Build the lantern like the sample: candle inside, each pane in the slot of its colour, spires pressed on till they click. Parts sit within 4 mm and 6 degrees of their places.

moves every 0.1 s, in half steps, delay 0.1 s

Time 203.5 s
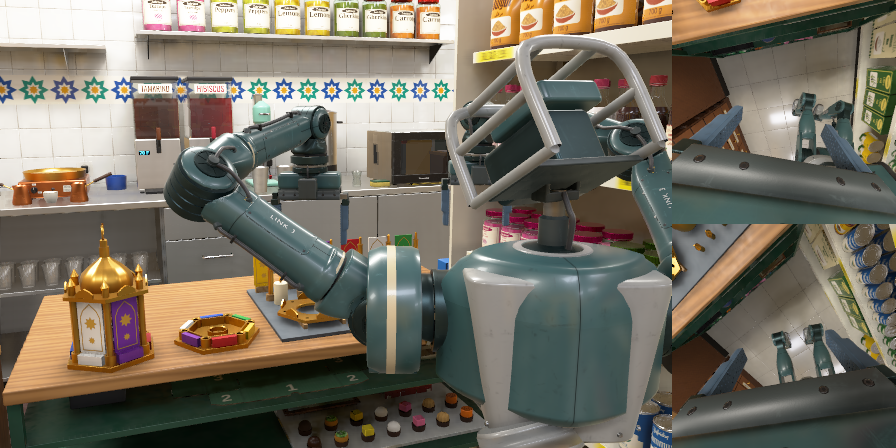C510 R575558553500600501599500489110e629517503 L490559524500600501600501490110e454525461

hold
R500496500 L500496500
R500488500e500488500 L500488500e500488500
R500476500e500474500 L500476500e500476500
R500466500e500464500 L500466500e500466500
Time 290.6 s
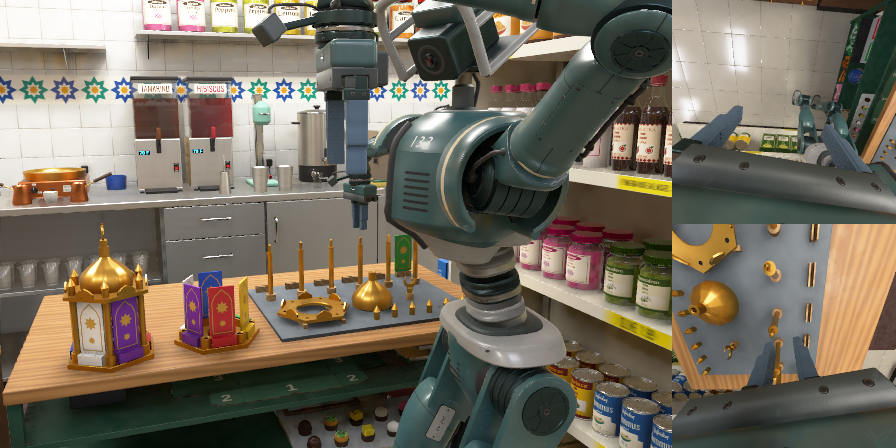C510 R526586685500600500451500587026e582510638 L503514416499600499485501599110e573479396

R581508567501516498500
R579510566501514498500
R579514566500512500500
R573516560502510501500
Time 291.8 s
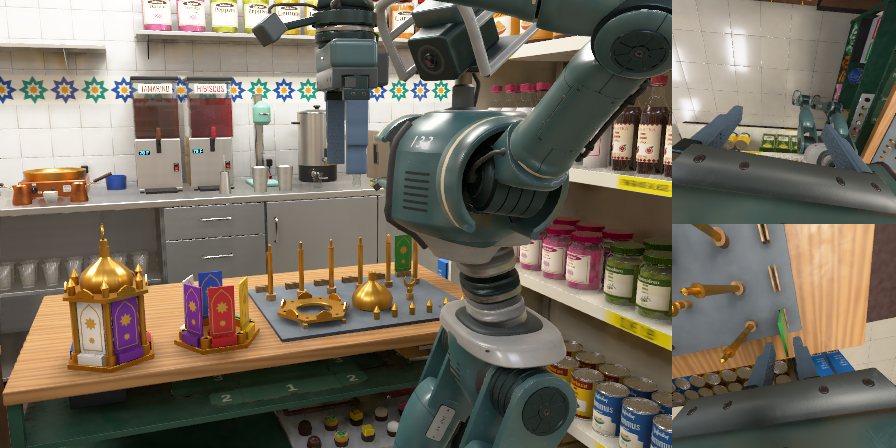C510 R560594713500600499469501595026e578522642 L503514416499600499485500599110e573479396

R500512500
R498522499500502500500
R500530500
R500534500
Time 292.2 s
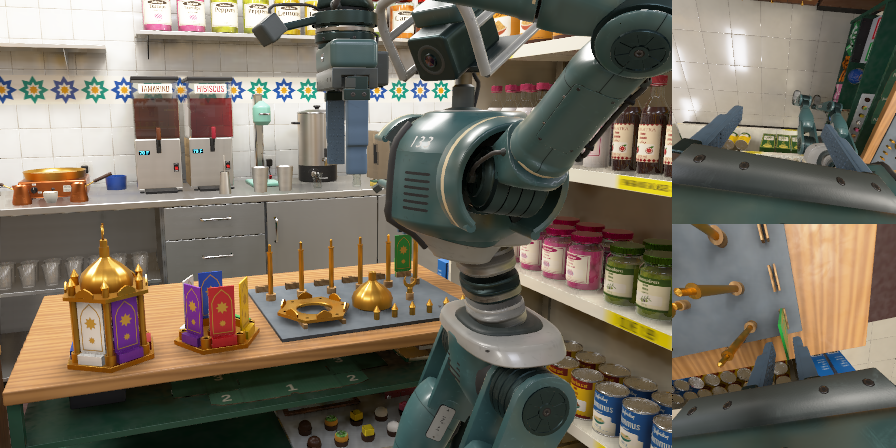C510 R559596712500600499469501595026e578523642 L503514416499600499485501599110e573479396

R500530500
R500522500
R500512500
hold
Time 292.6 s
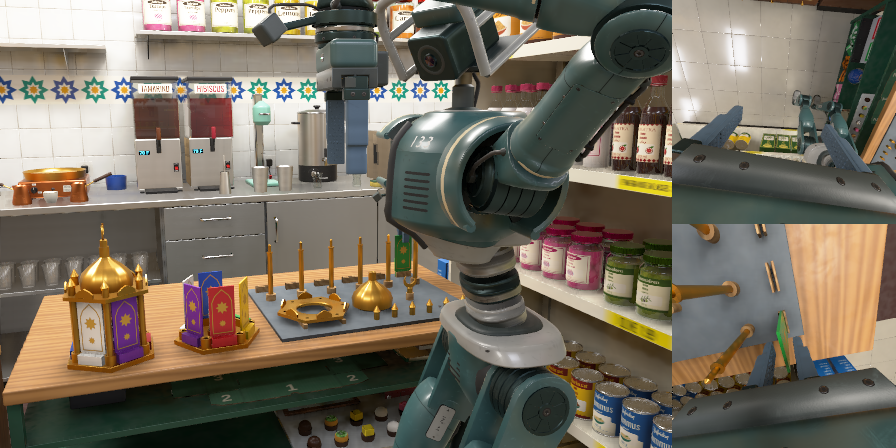C510 R560603713500600499470501595026e577527642 L503514416499600499485501599110e573479396

hold
R500500500500500500474
hold
hold
hold
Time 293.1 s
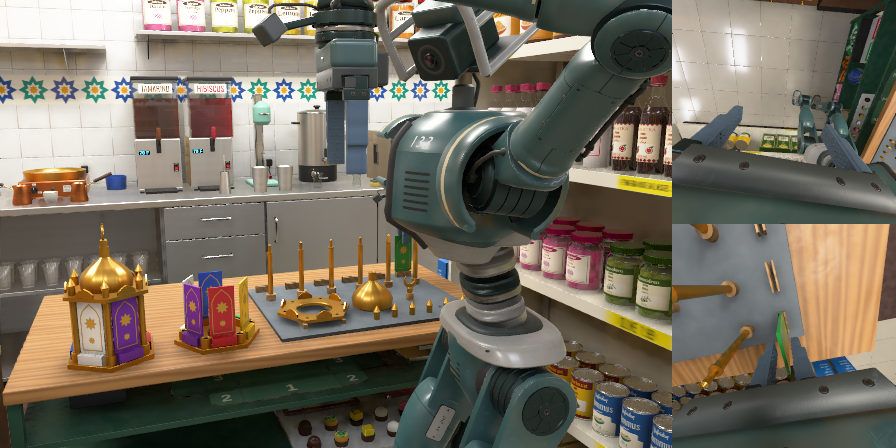C510 R560603713500600499470501595016e577527643 L503514416499600499485501599110e573479396

hold
hold
hold
hold
R500472500
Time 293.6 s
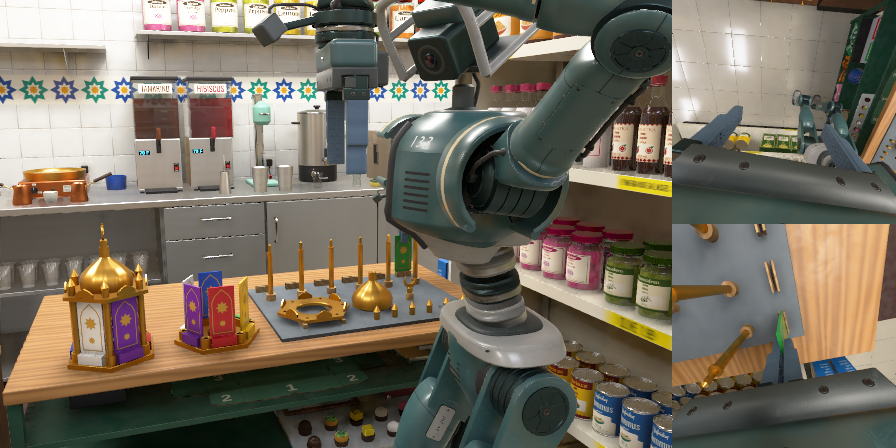C510 R560603713500600499470501595003e577527643 L503514416499600499485501599110e573479396

R498442499
R495418496
R491406490
R483404483500502500500
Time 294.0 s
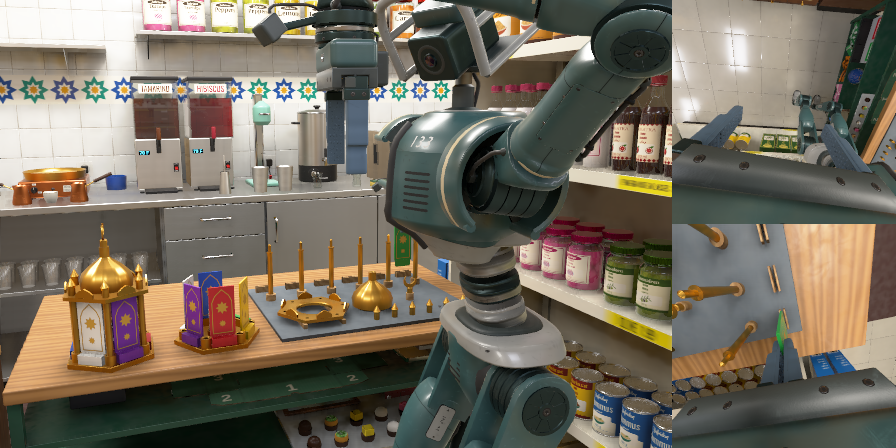C510 R559592712500600500470501595003e579521642 L503514416499600499485501599110e573479397

R472406474500504500500
R459414462499506502500
R450424454499508502500e513446479
R440438446500512500500
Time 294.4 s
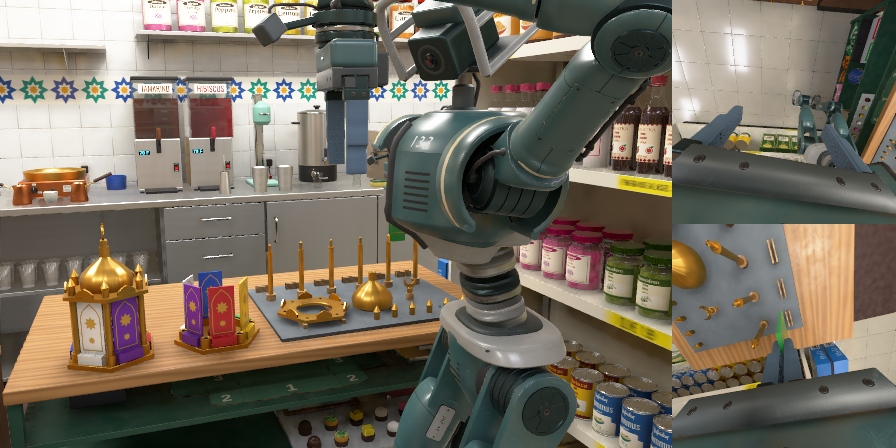C510 R553571706500600500472500596003e583509638 L503514416499600499485501599110e573479397

R433450436498514499500
R428464432497516501500
R424476431499518502500
R424484431500520500500
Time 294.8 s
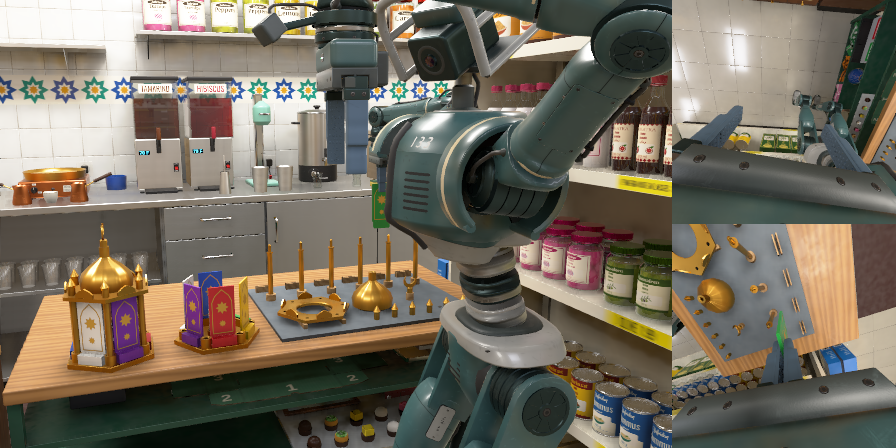C510 R537559691501600500484500599003e584498633 L503514416499600499485501599110e573479397

R422490430499520502500
R422498430499522502500
R422504430499524502500
R423508428498524499500
